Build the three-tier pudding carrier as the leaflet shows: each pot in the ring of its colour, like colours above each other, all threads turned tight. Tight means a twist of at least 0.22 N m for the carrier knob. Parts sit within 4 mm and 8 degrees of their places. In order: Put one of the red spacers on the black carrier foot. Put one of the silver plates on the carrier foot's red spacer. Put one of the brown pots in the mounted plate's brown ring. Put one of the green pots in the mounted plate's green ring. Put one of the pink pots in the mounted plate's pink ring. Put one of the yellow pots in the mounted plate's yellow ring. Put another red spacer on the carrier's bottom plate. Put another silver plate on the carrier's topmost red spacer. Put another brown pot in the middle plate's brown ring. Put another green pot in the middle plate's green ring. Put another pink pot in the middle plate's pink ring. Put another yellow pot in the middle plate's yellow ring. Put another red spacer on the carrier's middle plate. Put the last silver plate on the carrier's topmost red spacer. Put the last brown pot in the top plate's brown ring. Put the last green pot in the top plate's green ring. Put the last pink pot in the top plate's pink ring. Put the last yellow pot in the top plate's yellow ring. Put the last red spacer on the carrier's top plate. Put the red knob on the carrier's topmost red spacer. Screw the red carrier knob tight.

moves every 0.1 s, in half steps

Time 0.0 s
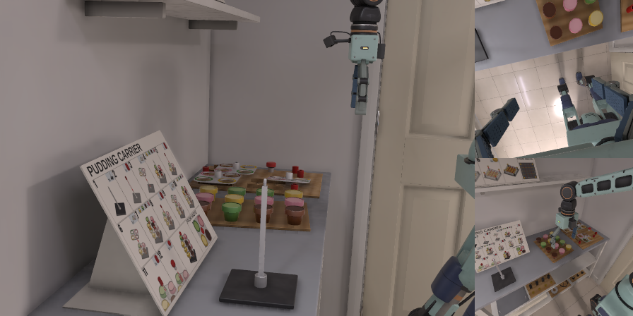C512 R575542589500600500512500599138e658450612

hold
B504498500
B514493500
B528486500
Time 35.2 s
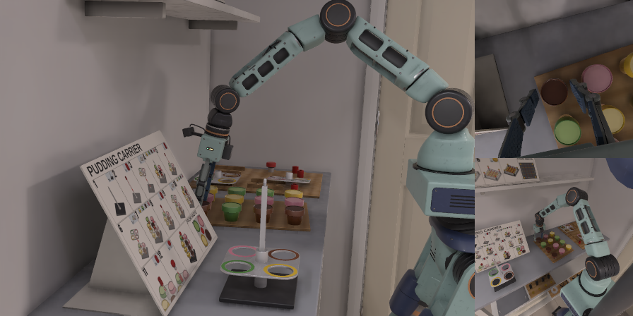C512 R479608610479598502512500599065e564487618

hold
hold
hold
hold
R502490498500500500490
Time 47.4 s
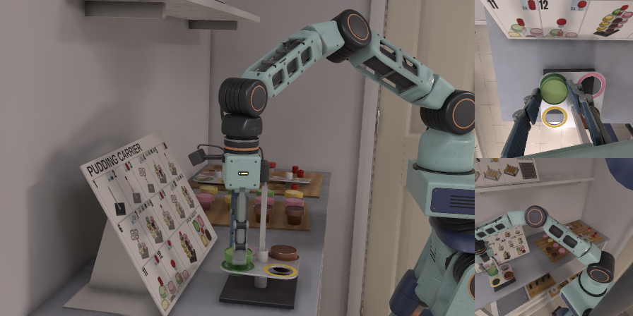C512 R504599495500600500489500599053e558498558

R500522500500500500514
hold
R500502500
hold
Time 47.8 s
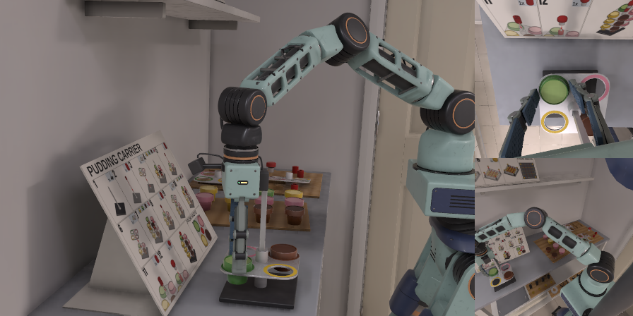C512 R504602495500600500489500599067e558499558

R500498500
R497482505
R492466512
R476466535500504498500
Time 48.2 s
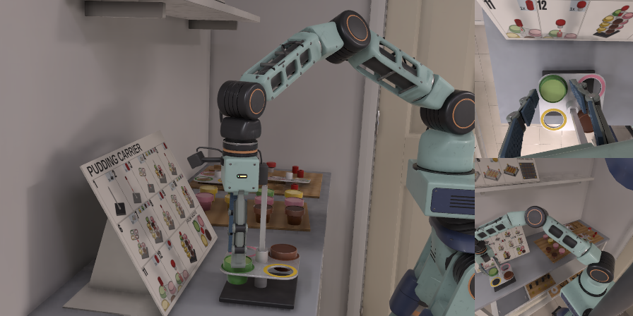C512 R504598496500600500489500599067e558498559

R461476563501508496500
R468490588501512496500
R491500598499512496500e495472568
R506502605499512496500e500464575
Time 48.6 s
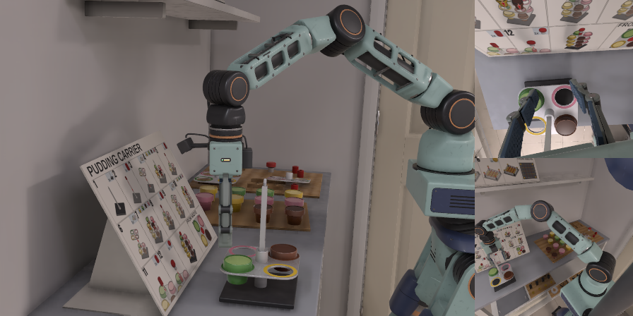C512 R498595513503600500496500600067e557494570

R512502604501510496500
R516504601501510496500
R520504602501510494500
R520504604501512494500
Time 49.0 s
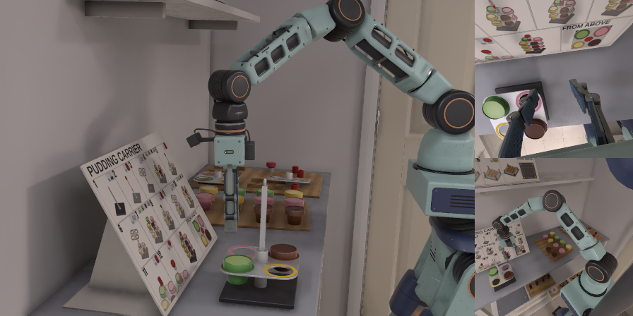C512 R502596536506600499504500600067e560485584

R522504602501512496500
R522504602501510496500e520476559
R524504601501510494500e520482561
R522504602499510494500
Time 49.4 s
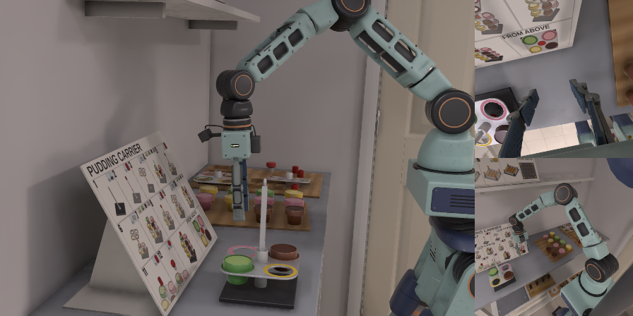C512 R507596559509600499513500599067e565479597

R522504600499510494500
R522504602501510496500
R522504602501510496500
R524504603501512494500
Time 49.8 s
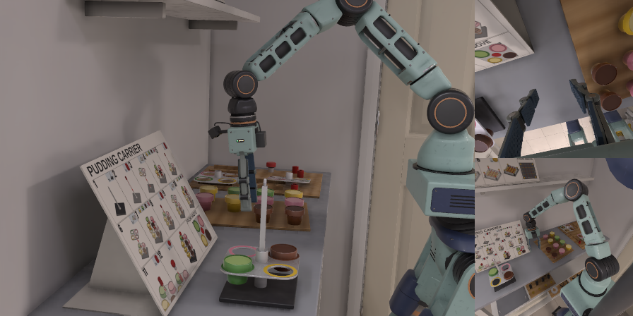C512 R512597581512599497521500598067e570476608

R522504602499512494500
R522504600499510496500e522498549
R522504602501510496500e522500549
R524502599501510496500
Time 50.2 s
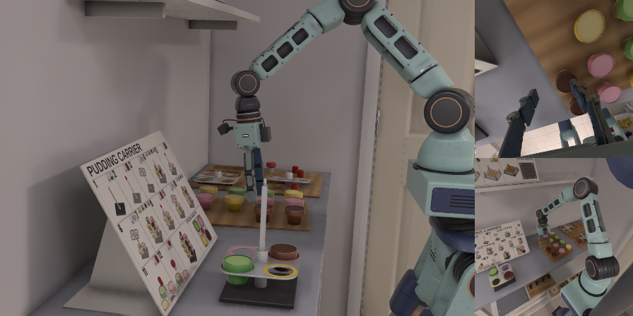C512 R517598603515599495529500596067e575475618

R522504600499510496500
R520504594499510496500
R518504582499510496500
R513502557499506496500
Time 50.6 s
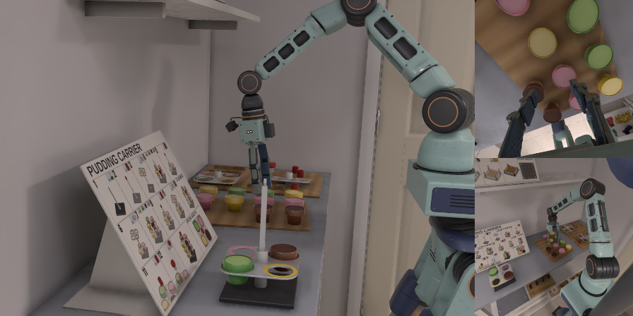C512 R521599623517598493536501593067e579476627

R509500535502504498500
R503500516
hold
R500500500500500500500
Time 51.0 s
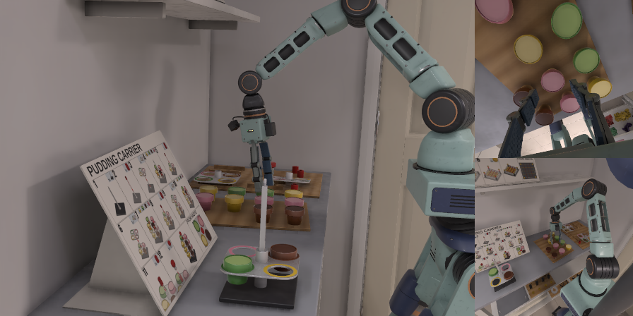C512 R522599628518598493538500593067e580476628

R500500500
R500502500
R500512500
R500522500
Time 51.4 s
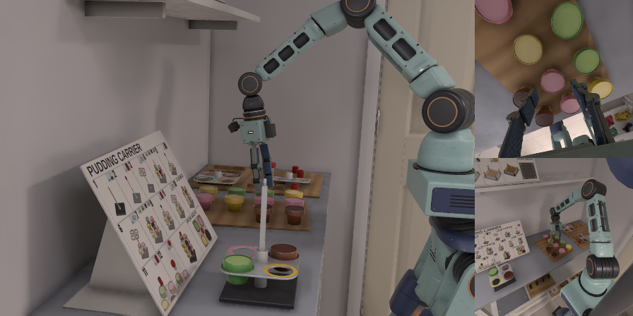C512 R522601628518598493538500593067e580477629

R500532500
R500536500
R500530498
R500518498
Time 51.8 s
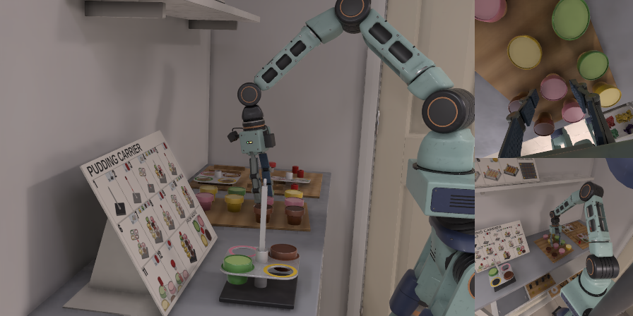C512 R522607628518598493538500593067e577480630

R500510500
hold
hold
R500498500500500500479
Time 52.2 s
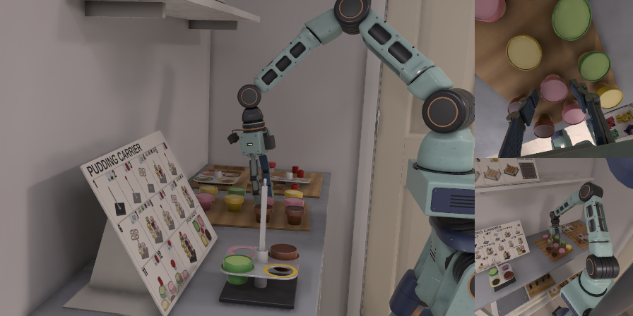C512 R522608628518598493538500593067e576481630

hold
hold
hold
R500498500
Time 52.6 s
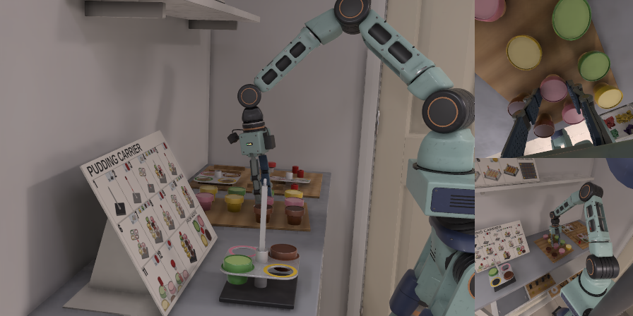C512 R522608628518598493538500593053e576481630

R500480498
R500458492e520480496
R497436474500502500490
R495424452500504500500
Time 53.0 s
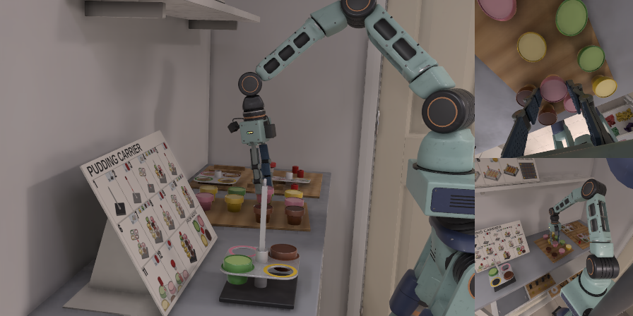C512 R522597624517598493539500592053e580477628

R492432426500504500500
R489452411500506498500
R487472401500508498500
R485484393498508500500
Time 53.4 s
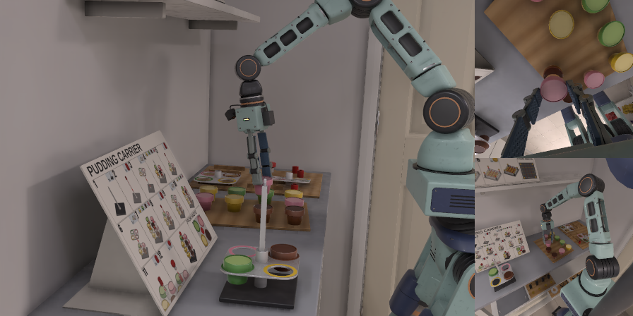C512 R519588604517598492543499590053e581471618

R485494393498506500500
R485500393500508500500e477506466
R485502393500508500500
R487502392498508500500
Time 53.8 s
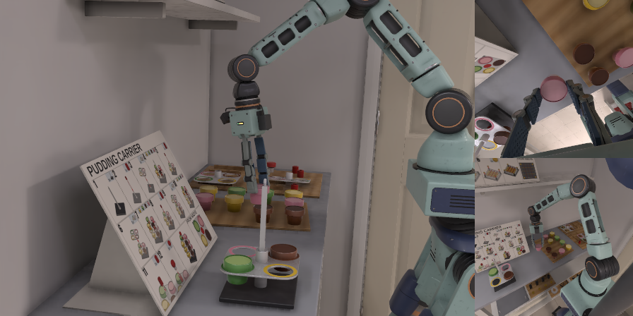C512 R516588580517598491548499587053e576471609

R487502392498508500500
R486502395498508500500
R485502393498508500500
R487502392498508502500
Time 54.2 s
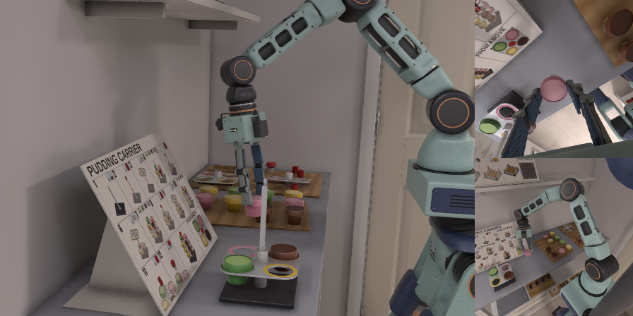C512 R513589557517598490554499584053e570474599

R487502392498508502500e475520454
R486502395500508500500
R485502393500508500500
R487502392498506502500
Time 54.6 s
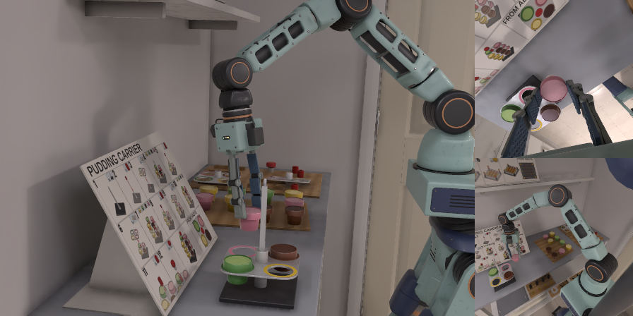C512 R510589533516598490558499581053e564480587

R489500402498506502500
R487500415498506500500
R490502437498506500500
R494502460
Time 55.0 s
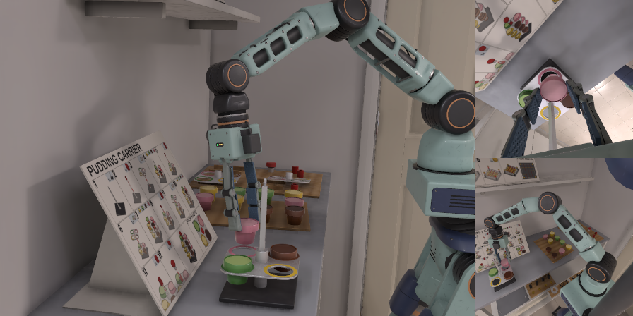C512 R507590516516598489562499579053e560486575

R499498482
hold
hold
hold
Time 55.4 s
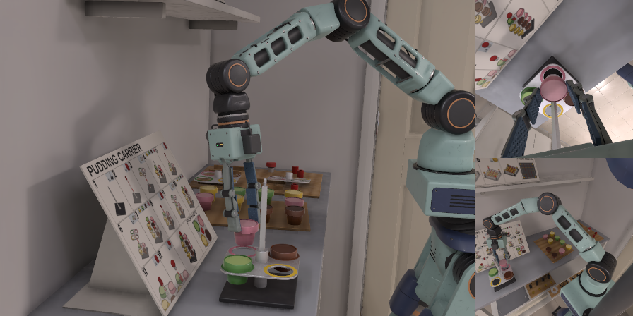C512 R507589515515598488562500579053e560487574

R500518502
R500534502
R500544502
R500542500e486520503
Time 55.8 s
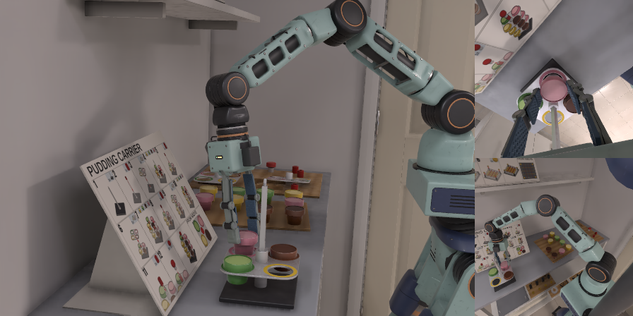C512 R507597516515598489562500579053e559489574

R500536500
R498524500500500500514
hold
hold
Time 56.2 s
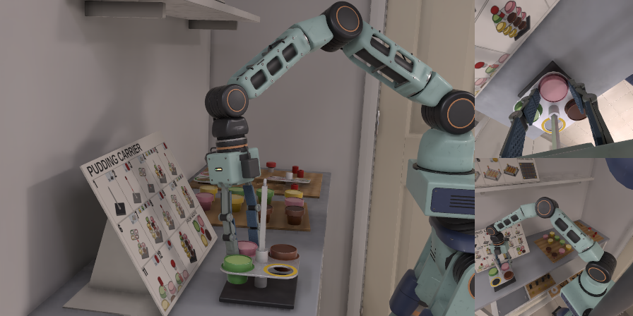C512 R507601516515598489562499579066e557492574

hold
R500498502
R499484506
R499468516500500502500
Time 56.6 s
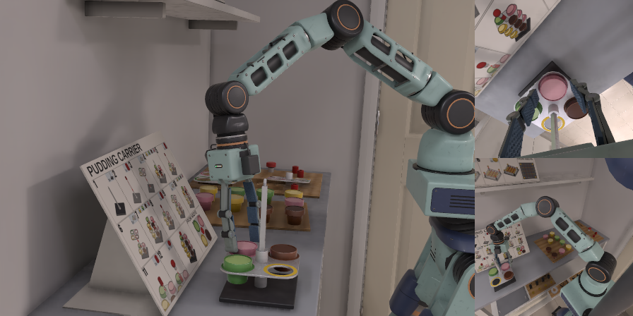C512 R507599517515598488562500579067e557491574

R499468547503498506500
R497476578505494507500
R494488595505492507500
R493498601505492507500
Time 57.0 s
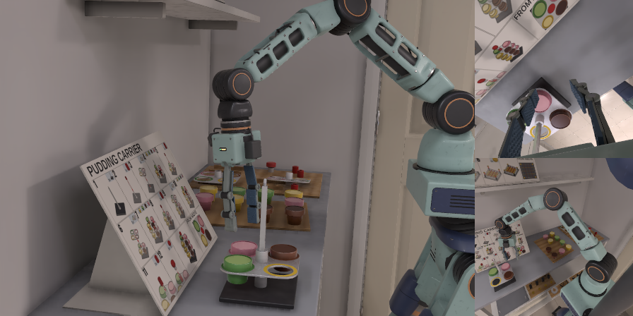C512 R506595534510599492558501581067e562483582

R496504603507492507500
R495506601507494507500e519476545
R495506601506494509500e519478547
R493504601506492509500
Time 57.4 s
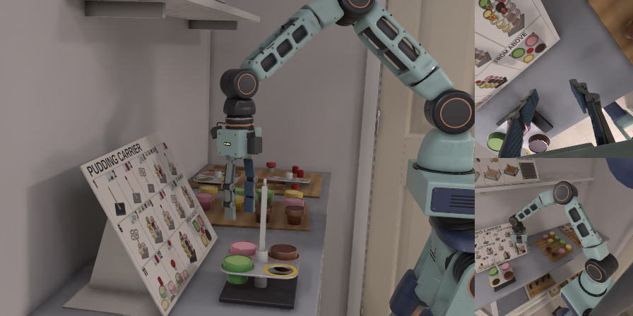C512 R506596556504600497554501584067e567477592

R495504601508492509500
R496504603508492509500
R496504603505494507500
R494504603505494507500
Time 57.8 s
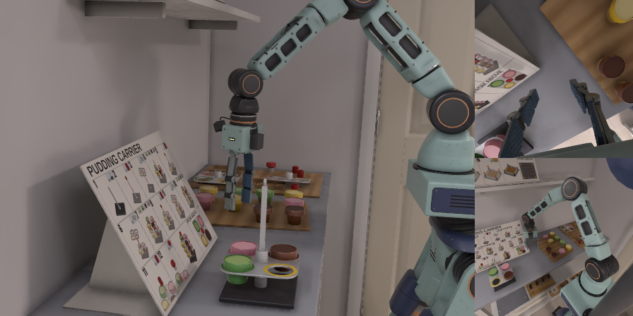C512 R504597579497600501549501587067e572473600

R493506601506492509500
R496504603506492509500e520492541
R496504603506494509500e521494543
R494504603506494509500e518496539
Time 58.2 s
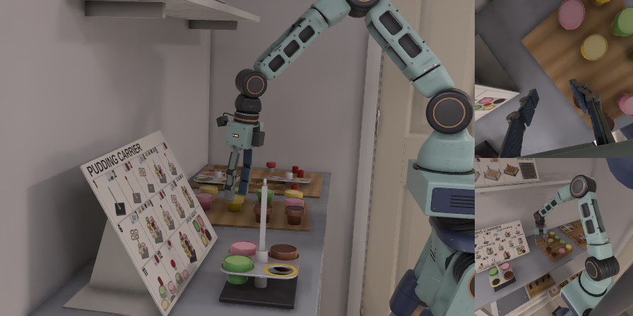C512 R503598601490599504544500590067e576471609

R495504601506492509500e518498537
R495504601506492509500e518500539
R495504591504494509500
R495504578504494507500
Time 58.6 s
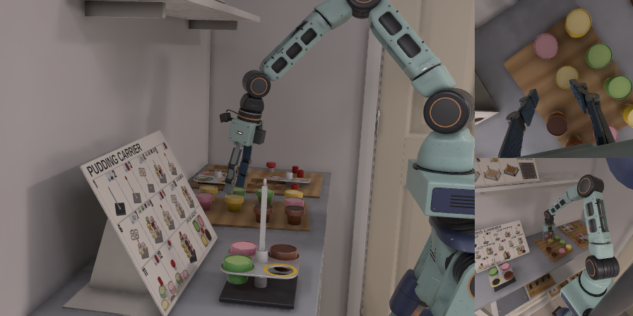C512 R502599622483598507539500592067e580471618

R497502558503496506500
R499502535503498504500
R499500516
hold
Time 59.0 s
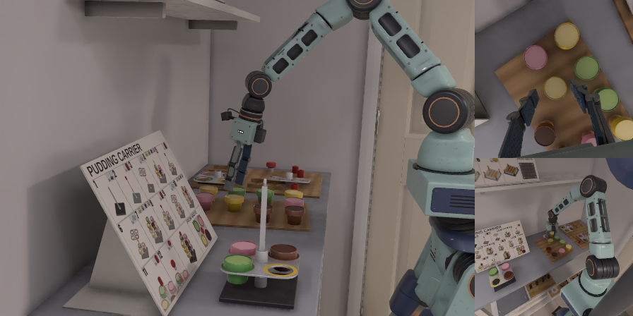C512 R502599629481598508537500593067e581472622

R500500500
hold
R500502500
R500510500
R500522502
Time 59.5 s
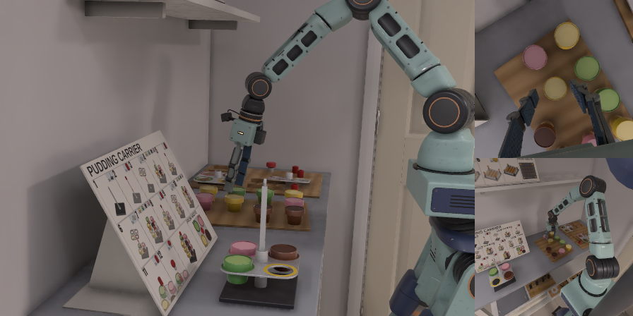C512 R502600629481598508538500593067e581472621

R500532502
R500536502
R500530500500500502500
R500520500
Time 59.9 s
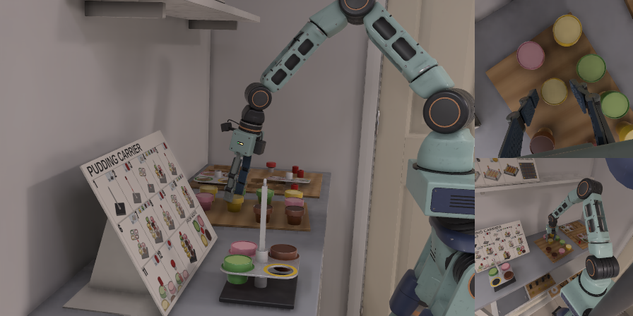C512 R502607629481598508538500593067e577475622

R500508500
hold
hold
R500500500500500500479
hold
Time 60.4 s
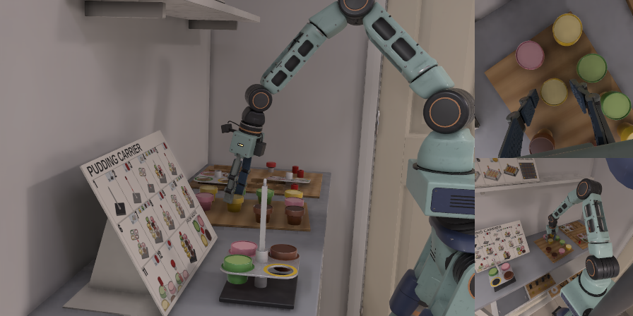C512 R502608629480598508538500593065e577476622

hold
hold
hold
hold
R502492498
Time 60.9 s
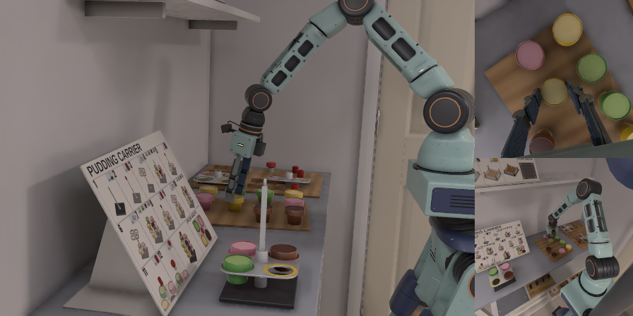C512 R502608629481598508538500593053e577476622

R503474493500500500490
R508454476500502500500
R515442450
R520446427500504500500
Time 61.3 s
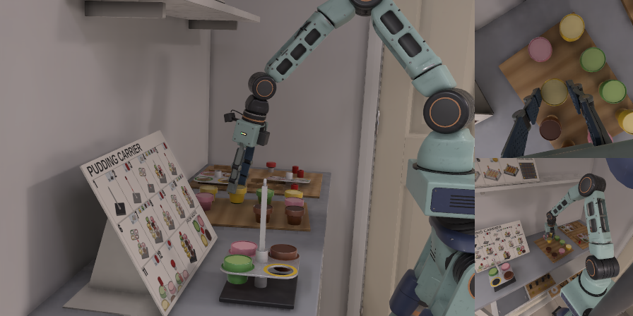C512 R504598622480598508539500592053e582470618

R525460411500506498500
R528472403500506498500e519472451
R527482401500506500500
R528488403500506500500
